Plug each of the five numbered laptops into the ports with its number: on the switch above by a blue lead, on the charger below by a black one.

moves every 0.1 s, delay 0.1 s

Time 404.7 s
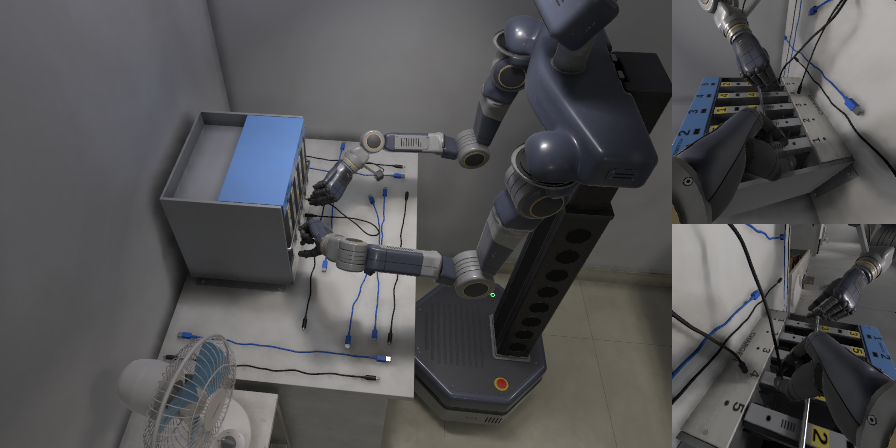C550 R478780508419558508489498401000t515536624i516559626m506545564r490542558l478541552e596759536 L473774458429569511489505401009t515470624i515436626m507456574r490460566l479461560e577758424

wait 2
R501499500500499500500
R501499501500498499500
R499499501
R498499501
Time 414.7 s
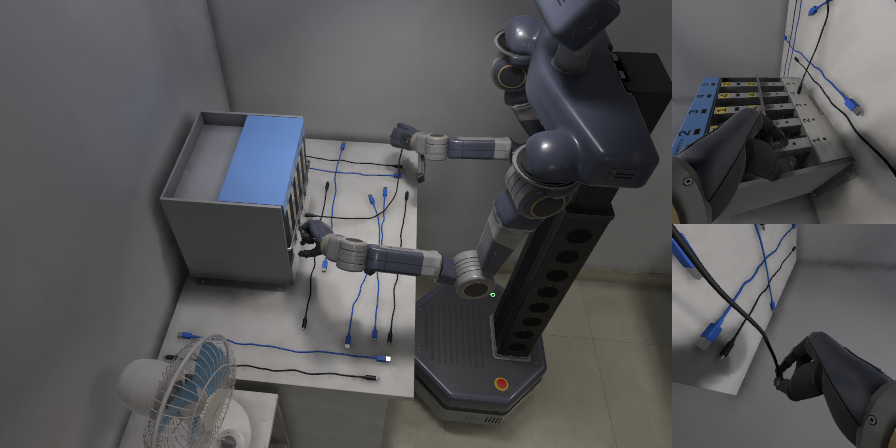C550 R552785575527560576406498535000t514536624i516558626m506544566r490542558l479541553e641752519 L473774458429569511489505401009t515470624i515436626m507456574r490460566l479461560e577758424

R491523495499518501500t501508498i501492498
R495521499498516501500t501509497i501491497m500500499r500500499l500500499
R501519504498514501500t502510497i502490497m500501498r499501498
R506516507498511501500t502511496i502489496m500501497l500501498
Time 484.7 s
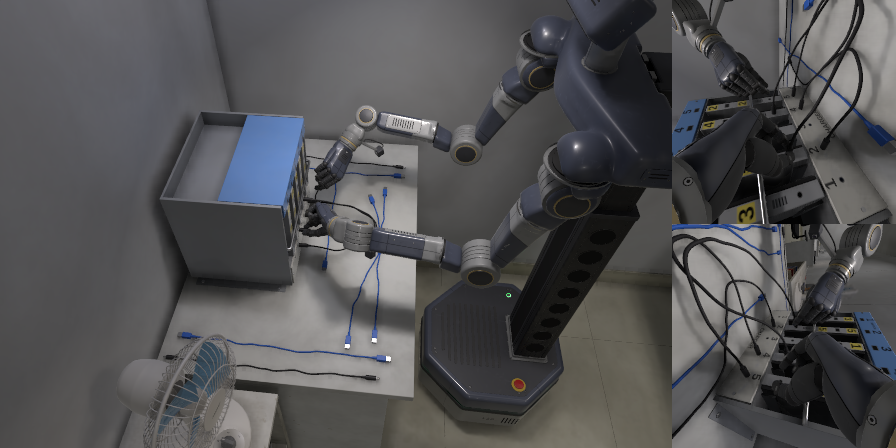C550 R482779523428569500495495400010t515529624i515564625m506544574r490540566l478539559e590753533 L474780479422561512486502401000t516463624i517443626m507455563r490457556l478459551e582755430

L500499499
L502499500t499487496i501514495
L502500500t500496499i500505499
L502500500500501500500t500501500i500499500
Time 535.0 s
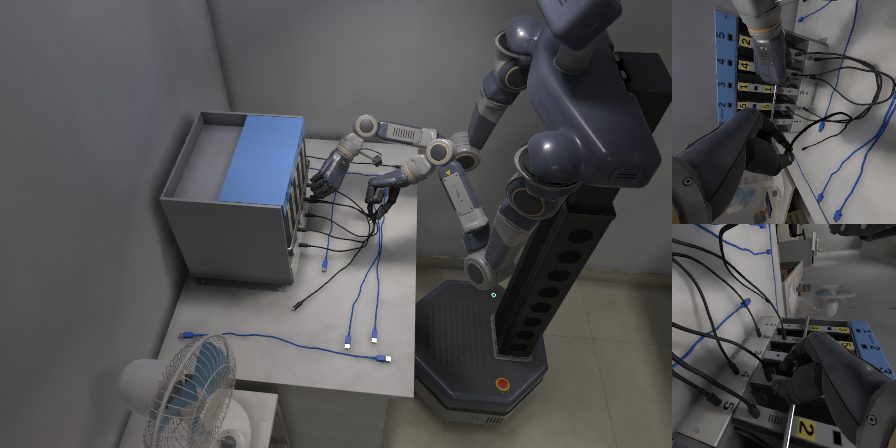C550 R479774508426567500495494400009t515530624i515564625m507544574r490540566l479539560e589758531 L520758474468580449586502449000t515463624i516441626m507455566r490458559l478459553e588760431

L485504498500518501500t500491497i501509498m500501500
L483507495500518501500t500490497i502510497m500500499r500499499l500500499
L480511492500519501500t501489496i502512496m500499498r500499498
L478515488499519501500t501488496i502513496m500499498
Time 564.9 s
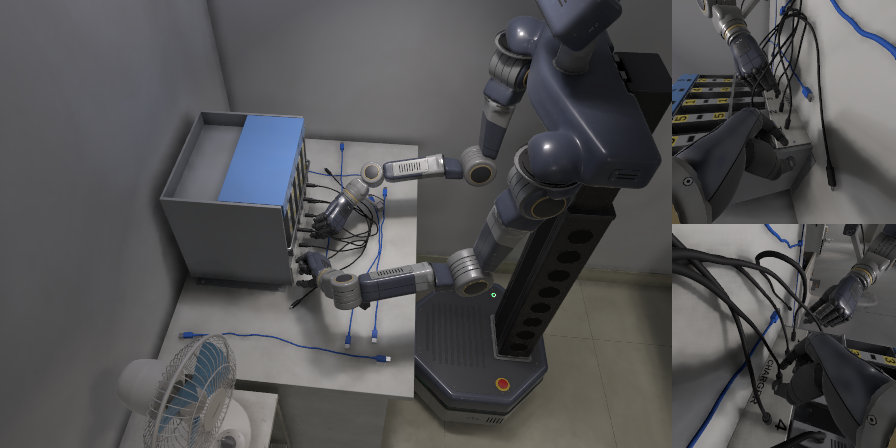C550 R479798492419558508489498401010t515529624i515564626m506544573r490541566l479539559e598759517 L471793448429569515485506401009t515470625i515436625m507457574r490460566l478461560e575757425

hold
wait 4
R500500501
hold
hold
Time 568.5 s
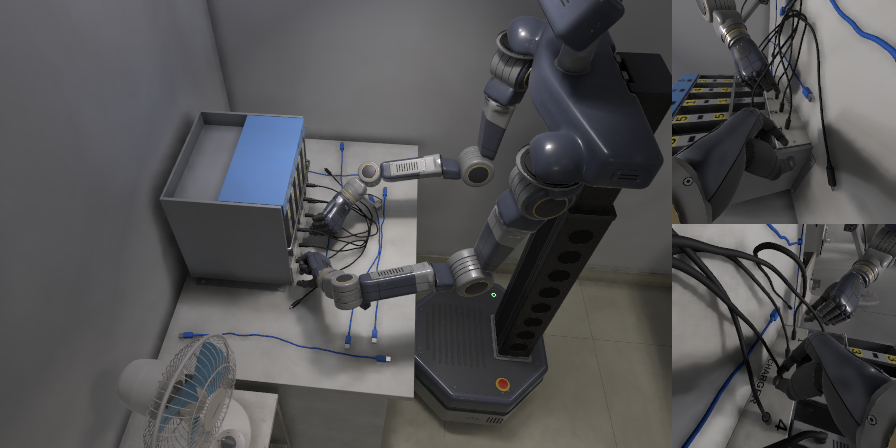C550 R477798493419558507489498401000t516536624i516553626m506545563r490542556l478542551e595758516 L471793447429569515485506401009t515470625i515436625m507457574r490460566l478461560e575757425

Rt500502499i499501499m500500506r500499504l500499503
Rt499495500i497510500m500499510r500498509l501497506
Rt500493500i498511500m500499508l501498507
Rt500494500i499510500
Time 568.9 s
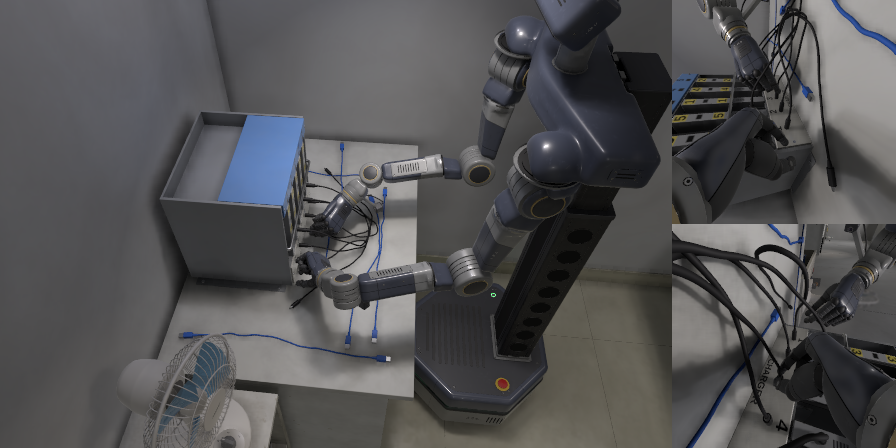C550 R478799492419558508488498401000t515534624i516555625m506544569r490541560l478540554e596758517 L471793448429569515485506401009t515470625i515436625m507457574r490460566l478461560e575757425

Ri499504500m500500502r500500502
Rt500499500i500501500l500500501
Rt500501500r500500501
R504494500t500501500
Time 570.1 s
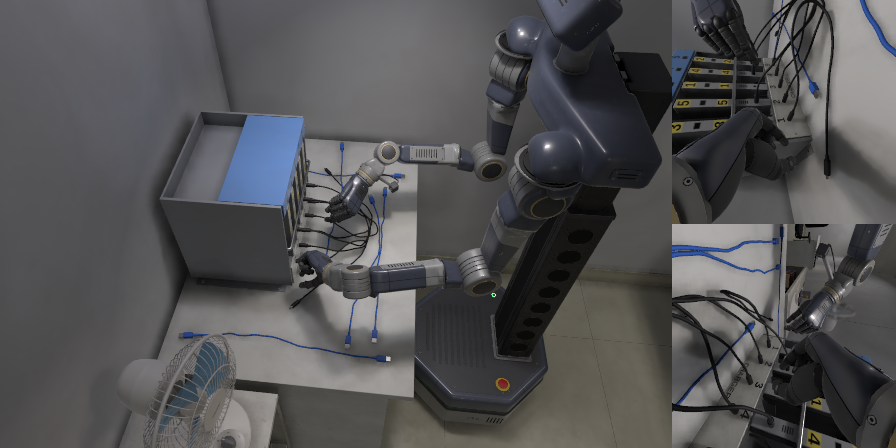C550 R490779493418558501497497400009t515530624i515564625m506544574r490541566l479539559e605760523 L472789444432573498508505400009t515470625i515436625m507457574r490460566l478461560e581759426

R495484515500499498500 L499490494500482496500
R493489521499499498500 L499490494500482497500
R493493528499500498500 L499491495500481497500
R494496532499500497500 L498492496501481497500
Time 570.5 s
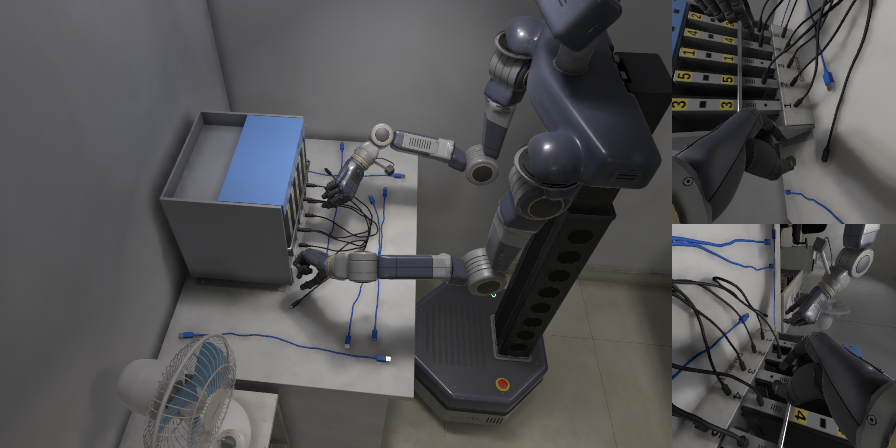C550 R487772503421561498499496400009t515530624i515564625m506544574r490541566l479539559e597759518 L472785440441577478539503408009t515470625i515436625m507457574r490460566l478461560e585760427

R495498536500500497500 L497493496501482497500
R497498537500501497500 L497494495501482498500
R498499537499501497500 L497495496501481498500
R498499535499500497500 L497496497501481498500
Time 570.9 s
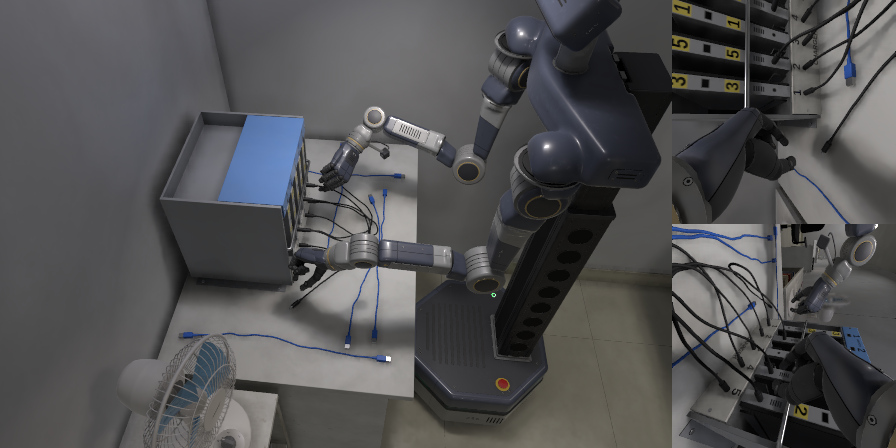C550 R485772517423564498498496400009t515530624i515564625m506544574r490541566l479539559e591758518 L471783437450580465560503420009t515470625i515436625m507457574r490460566l478461560e584760428

R497500531500500497500 L496496498501482498500
R496502525500501498500e480493501 L496498501501483498500
R495504519500501498500 L496498503501485499500e491497510
R495504513500500498500 L497498503501489500500
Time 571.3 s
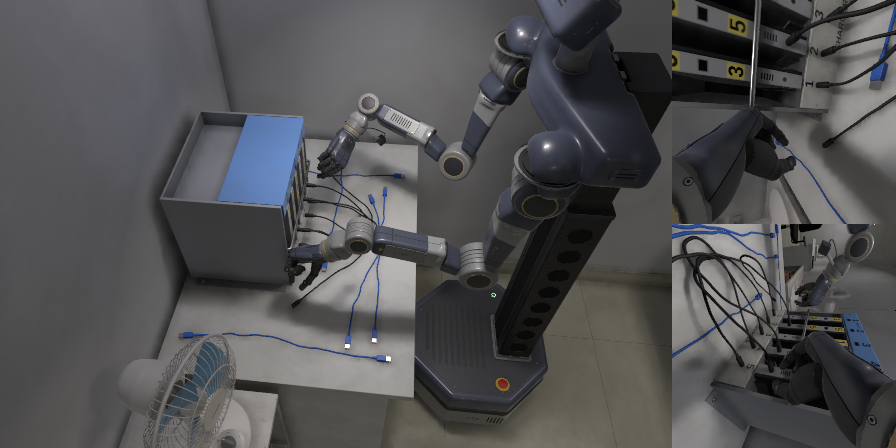C550 R483773530426567498498495400009t515530624i515564625m506544574r490541566l479539559e582755519 L469782437464582455579502439009t515470625i515436625m507457574r490460566l478461560e581759430

R496503509 L499499503500493500500
R498502504500500499500 L500499502500496500500
L501499501
hold
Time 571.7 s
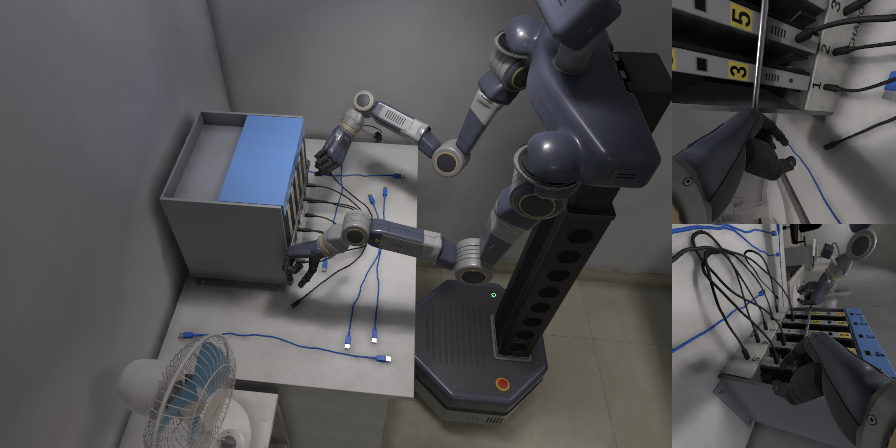C550 R481774533427568498498494400009t515530624i515564625m506544574r490541566l479539559e578753520 L468782438468582452585502447009t515470625i515436625m507457574r490460566l478461560e579758433

hold
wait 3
L501513500495505503500
L502526501491509507500
L503530500490510509500
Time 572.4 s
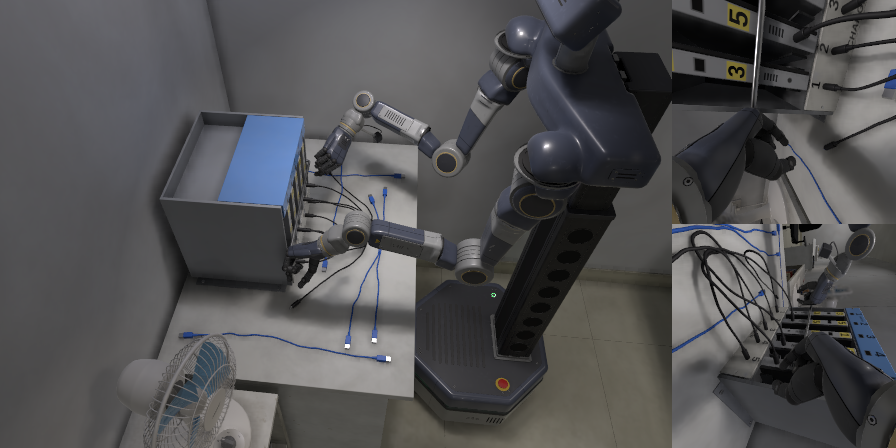C550 R481775533427568498498495400009t515530624i515564625m506544574r490541566l479539559e578753520 L468786438463578450582502443009t515470625i515436625m507457574r490460566l478461560e583759432

L502529500489511509500
L501530500489511509500
L502530500490510508500
L502527501494507506500
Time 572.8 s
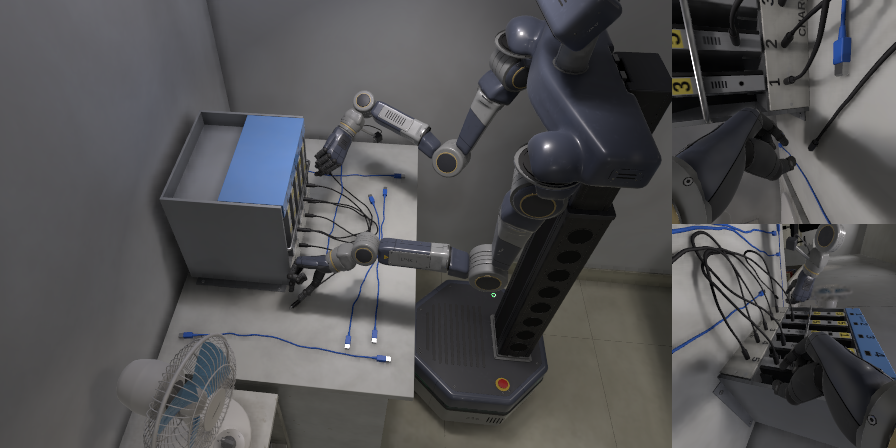C550 R482774533427568498498495400009t515530624i515564625m506544574r490541566l479539559e578753520 L468797438447565446573502432009t515470625i515436625m507457574r490460566l478461560e588760429

L501522501497503503500
L501516500499501501500
L501510500
L501505500
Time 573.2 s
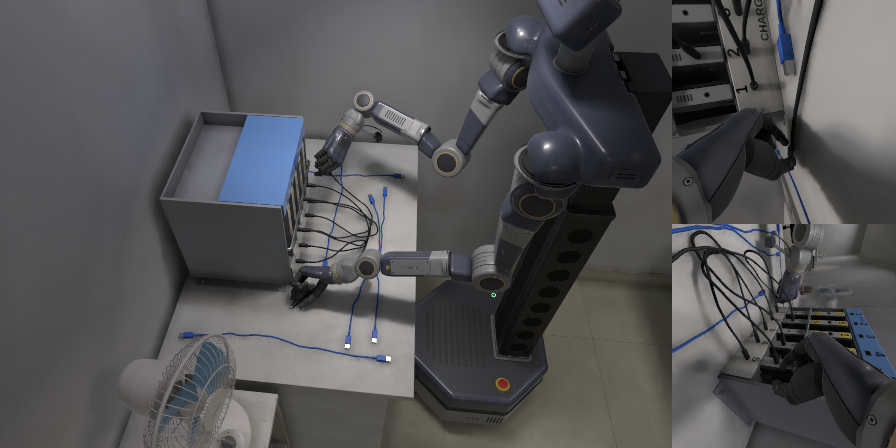C550 R481774533427568498498495400009t515530624i515564625m506544574r490541566l479539559e578753520 L468807438440559446568501427009t515470625i515436625m507457574r490460566l478461560e590760429

hold
hold
Lt502494499i500503500
Lt502493500i501504501
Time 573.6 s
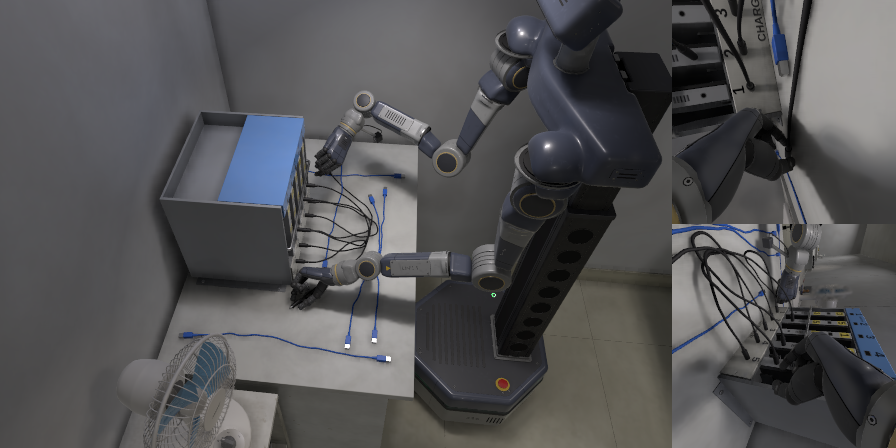C550 R482774533427568498498495400009t515530624i515564625m506544574r490541566l479539559e578753520 L468808438440558446568502427009t513471625i515437625m507457574r490460566l478461560e589760430

hold
Lt501495500i501506500
Lt501494500i501508500
Lt501498499i501509499
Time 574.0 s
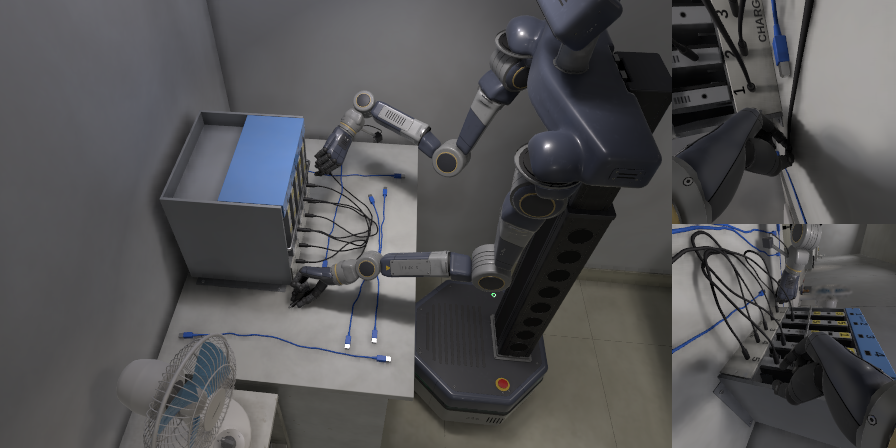C550 R482774533427568498498495400009t515530624i515564625m506544574r490541566l479539559e578753520 L468808438439558446568502426001t514464625i515440627m507457574r490460566l478461560e589760430

Lt501496498i501506497
Lt502491497i502510496m500500498r500500498l501500498
Lt502486495i503514494m500500497r500500497
Lt501488496m500500497r500500497l501500497
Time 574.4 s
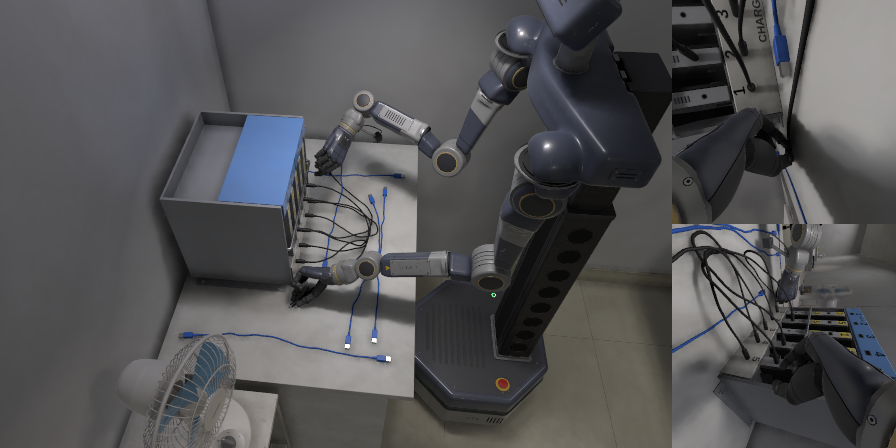C550 R481774533427568498498495400009t515530624i515564625m506544574r490541566l479539559e578753520 L467808438439558446568502426000t515463624i516441626m507456573r490460565l479461559e589760430

Lm500500497r500500497
L503502498m500500497r500500497l501500497
L503501498t501490497m500500497r500500497
L502499498
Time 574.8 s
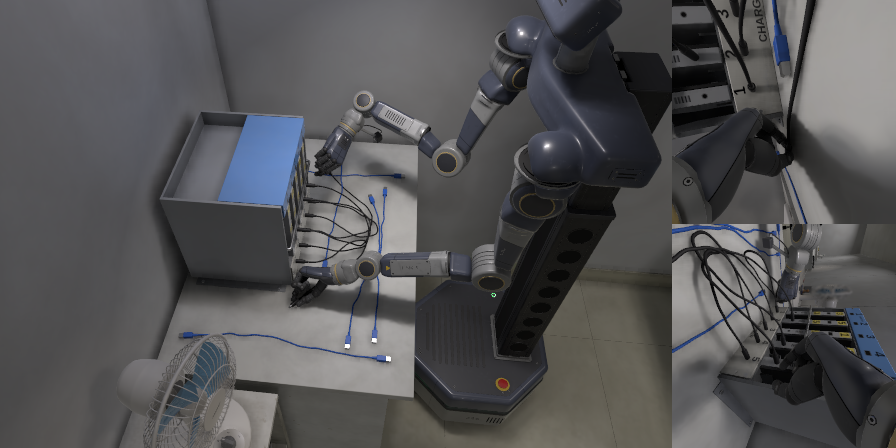C550 R481774533427568498498495400009t515530624i515564625m506544574r490541566l479539559e578753520 L468808438439558446568502426000t515462624i516441626m507456569r490460561l479461555e589760430

L502495499m500500497r500499497l500500498
L501488499
L501483500t501492498i500510497m500500497l500499498
L501489500t501495499i500507498m500499498r499499499
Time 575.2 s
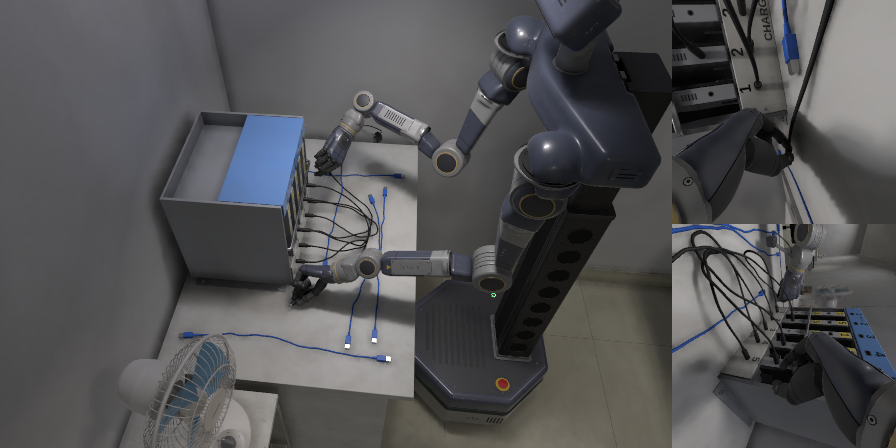C550 R481774533427568498498495400009t515530624i515564625m506544574r490541566l479539559e578753520 L468804438440559446568502427000t514463624i517442626m507456566r491460558l479461553e590760429

L501496500m500499500r499498500l500499500
Lt502493498
Lt501493498i501506498m500500502r500499501l500500501
L502498500
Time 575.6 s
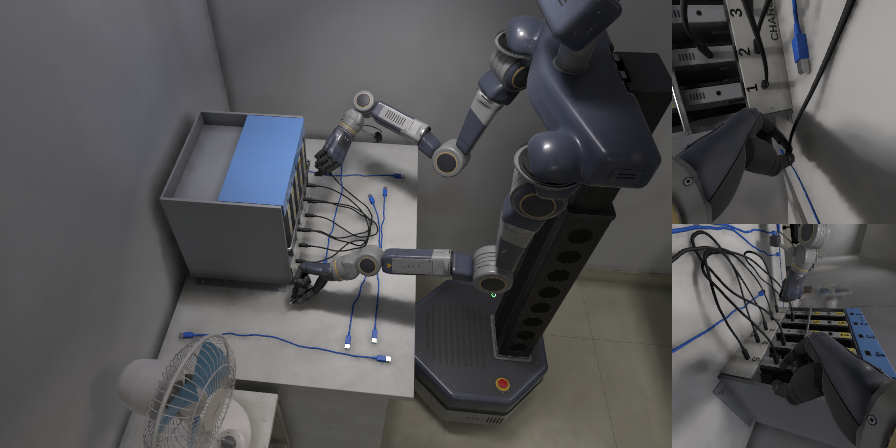C550 R481774533427568498498495400009t515530624i515564625m506544574r490541566l479539559e578753520 L468803438440559446568501427001t515464625i516442626m507455565r490458558l479459553e590760429

R502499501 L508489502499503501500
R503499501 L515479506499506502500
R504499502500501500500 L520471515499511502500
R504498502 L522466524499515501500
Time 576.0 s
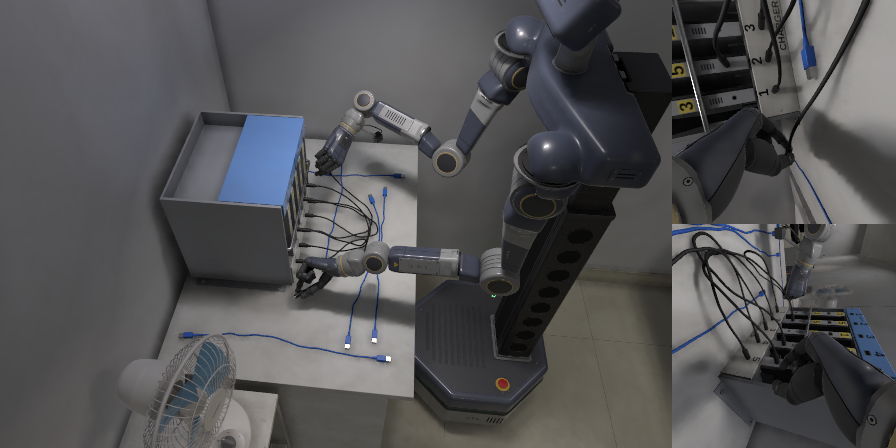C550 R482774533427568498498495400009t515530624i515564625m506544574r490541566l479539559e578753520 L472796440436557449563502422001t515464625i516442626m507456566r490458559l478460553e594761427

R503498503 L519465532499517501500t500493498i501507498
R502498503 L514467537499518501500t500491497i501508497
R501499503 L512469540500518501500t501490497i502509497m500500499r500500499l500499499
R501499502500501500500 L513471540500518500500t501489497i502511497m500500498r500500498
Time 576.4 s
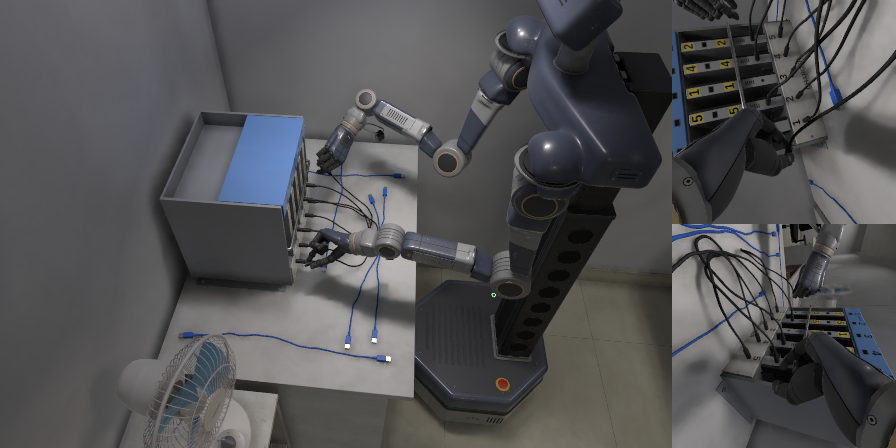C550 R483774535427569498497495400009t515530624i515564625m506544574r490541566l479539559e578753520 L480780458422556470537502407000t515464624i516442626m507455566r490458559l478459553e600760425

R502499502 L514475541500518500500t501491497i501510497m500500497r500499498l500499498
R502499502 L514480542500518500500t501490497i501511497
R501500503500501499500 L511491543500518499500t501491497i501509497r500499499
R499501502 L506502543501517497500t501494498i501506498l501500500
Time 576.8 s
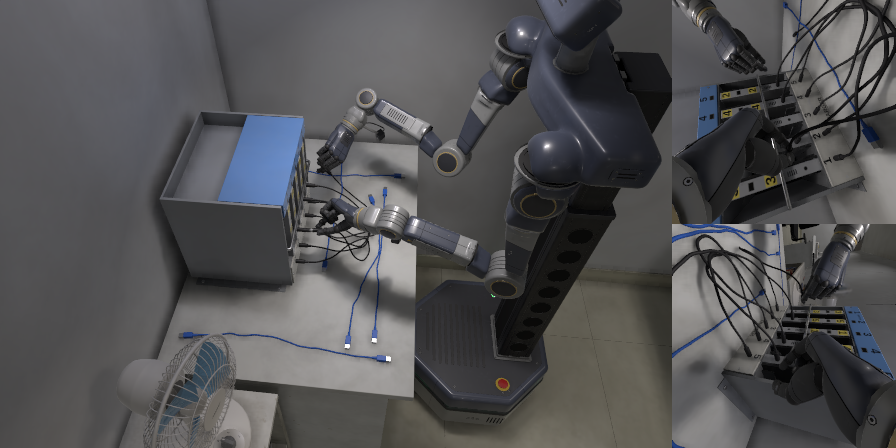C550 R483774536427569499496495400009t515530624i515564625m506544574r490541566l479539559e578753520 L485772475418556490513501401000t515464625i516442626m507455564r490457557l478458551e598761425

R499501502500501500500 L498513537501515497500m500500502r500501501l501501501
R499500502 L491519528500513497500t501493498i501507498r500501502l501501502
R499499501 L489518518500509498500t501491498i501508498
L491513510500506498500t501490497i502509497l500499500
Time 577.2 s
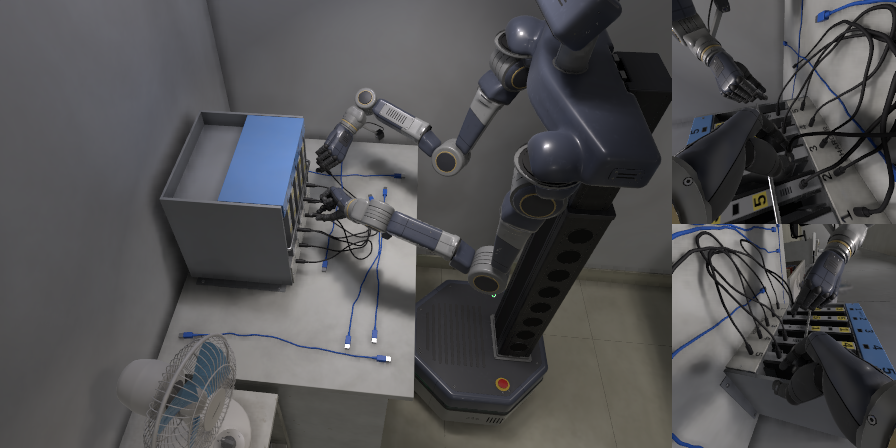C550 R482774537428569500495494400009t515530624i515564625m506544574r490541566l479539559e578753521 L483778491420559507492501400001t515464624i516442626m507455565r490458558l479459553e588760428

L495507503500503499500t501491497i502508497m500500499r500500499
L499501500t501493498i501506498
Lm500500501r499500500l500501501
Lr500500501
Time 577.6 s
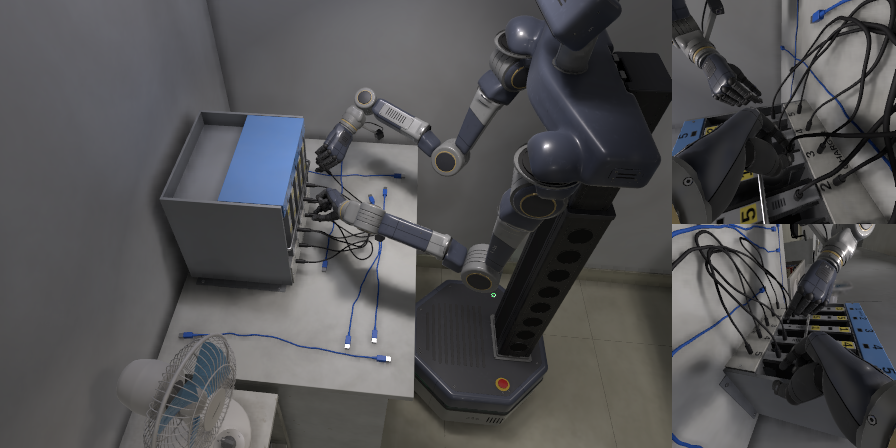C550 R482774537428569500495494400009t515530624i515564625m506544574r490541566l479539559e577753521 L481781493421560511488502401000t515464624i516442626m507455565r490458558l478458552e584759429

hold
hold
hold
L495498499500500498500t501492498i501509498
L490497499500499496500t501491497m500500499
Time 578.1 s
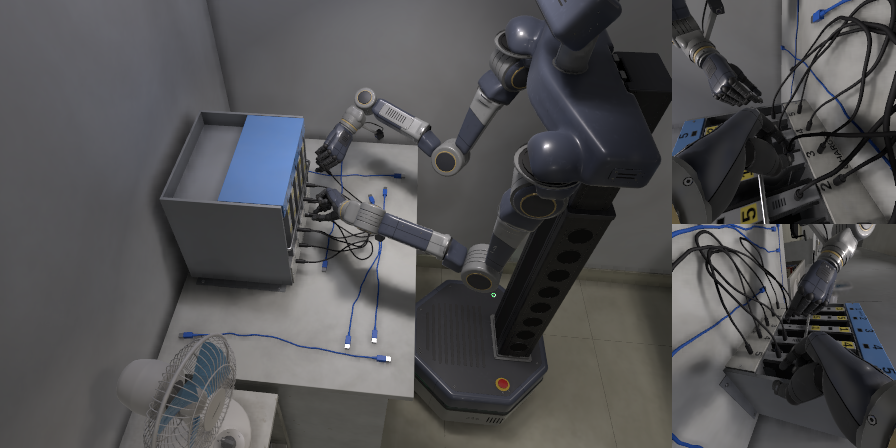C550 R482774537428569500495495400009t515530624i515564625m506544574r490541566l479539559e577753521 L481781493421560510488502401001t515464625i516441626m507455566r490458559l478459553e584759429

L492497499500499497500i501509497r500500499l500499499
L498499500
Lm500500499
hold
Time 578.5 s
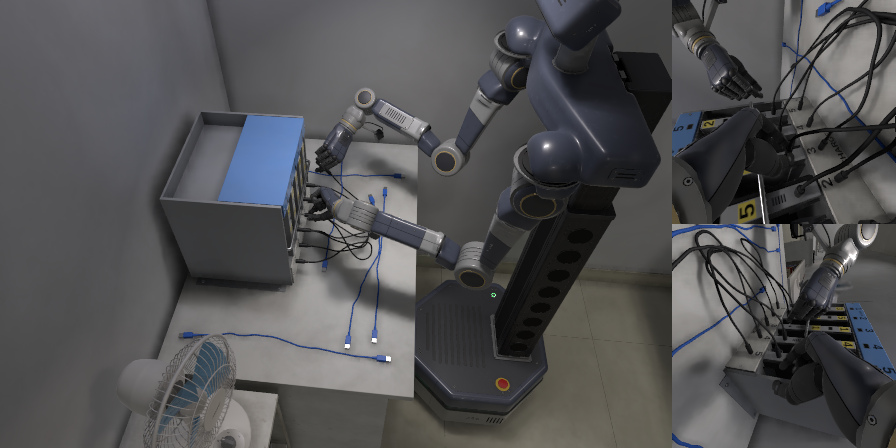C550 R482774537428569500495494400009t515530624i515564625m506544574r490541566l479539559e577753521 L478780493423564510489502401000t515464624i516442626m507455565r490458558l478459553e580759431

hold
hold
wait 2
L500499500500500499500
L499499500
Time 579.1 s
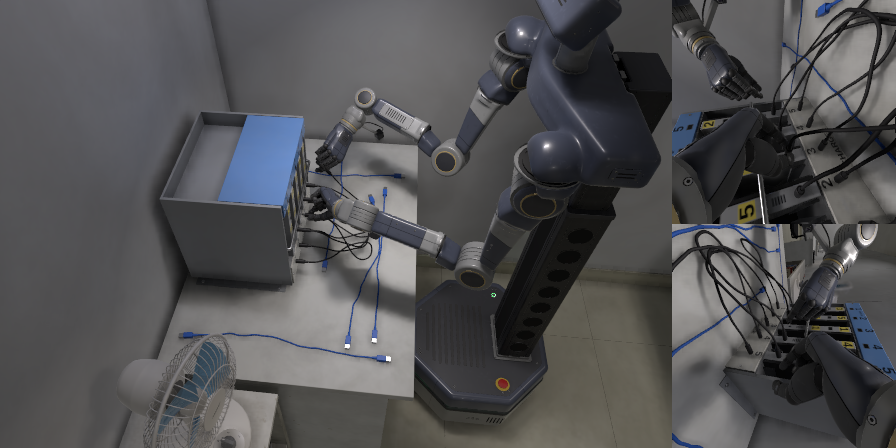C550 R482774537428569500495494400009t515530624i515564625m506544574r490541566l479539559e577753521 L478780493423563510489502401000t515464624i516442626m507455565r490458558l478459552e580759431

L498499500
L497499500
L497499500
L498500500
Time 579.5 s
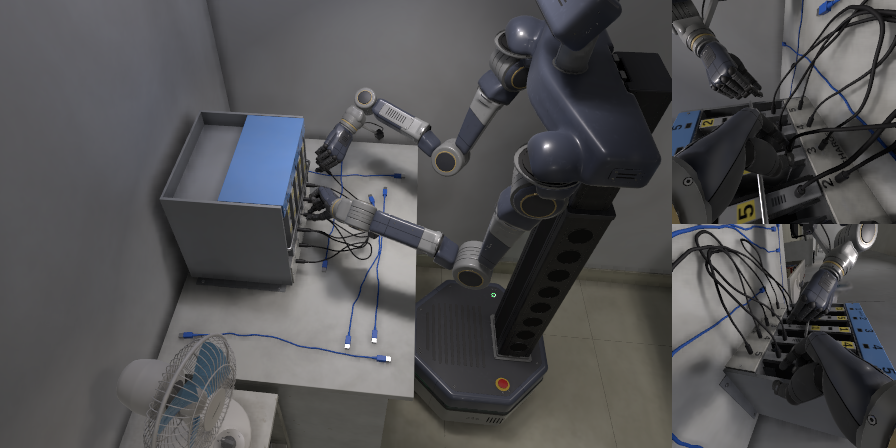C550 R482774537428569500495494400009t515530624i515564625m506544574r490541566l479539559e577753521 L477780493424564510489502401000t515464624i516442626m507455565r490458558l478459552e579758431

L498500500
L497499501500499500500t500489497i502510497m499500499r499499499l501500499
R500500500 L496499501t500488496i502512496r499499498
L496499500t500486495i502513495m500500498
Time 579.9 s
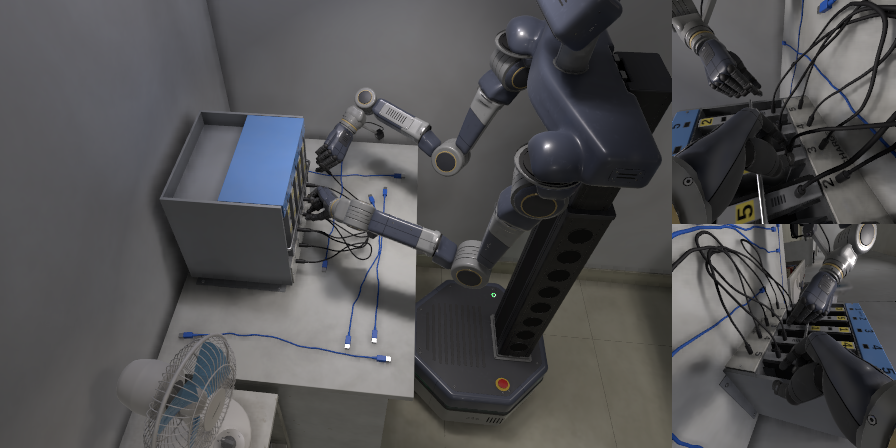C550 R482774537428569500495495400009t515530624i515564625m506544574r490541566l479539559e577753521 L476780493424564509489502401000t515464624i516442626m507455565r490458558l478459552e578758431

L496498500500500501500t500484495i502515495l500500499
L495498500t501483494i503516494
Lt501482494i503517494
Lt500483494
